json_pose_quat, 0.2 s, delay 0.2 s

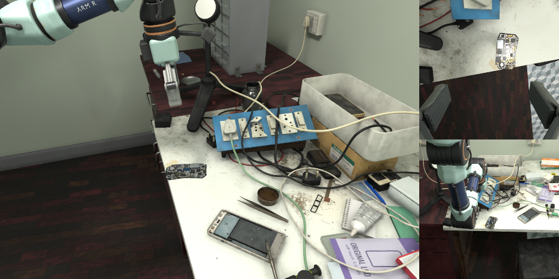R 375 -35 186, 11 -1 -99, -16 -99 0, 96. Camera 280 -648 475, 23 80 -56, 96 -29 -2
{"arm": {"position": [0.375, -0.035, 0.186], "rotation": [0.003, 0.995, -0.079, 0.054], "gripper": 0.096}}

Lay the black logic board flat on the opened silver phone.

{"arm": {"position": [0.371, -0.076, 0.137], "rotation": [0.010, 0.989, -0.121, 0.087]}}
